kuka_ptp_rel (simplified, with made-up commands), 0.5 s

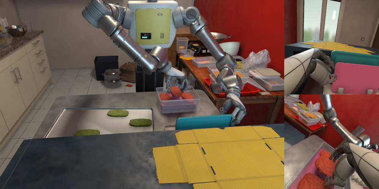R joints 98 31 -118 101 -45 10 133, 465 99 106, 0 2 -100, -5 100 2, 56, tips 13 14 133, 26 86 136, 7 86 135, -11 45 62. L joints 24 40 -32 93 17 -27 81, 761 240 100, 42 -63 -65, -90 -32 -28, 15, tips 16 -35 134, 25 -66 136, 7 -66 135, -11 -44 71. Torso joints 841. Base. Camera 1420 -132 614, -87 4 -48, 5 100 -1

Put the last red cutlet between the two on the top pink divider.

R: PTP_REL {A1 -2.05, A2 -2.77, A3 -1.21, A4 -2.41, A5 0.02, A6 -1.65, A7 -0.58}
R: GRIP(41.3)
R: SET_thumb({thumb_x 0.0, thumb_y -0.1, thumb_z 0.9})
L: PTP_REL {A1 -0.36, A2 -3.29, A3 0.29, A4 -1.33, A5 -2.76, A6 -0.88, A7 -0.14}
L: GRIP(14.6)
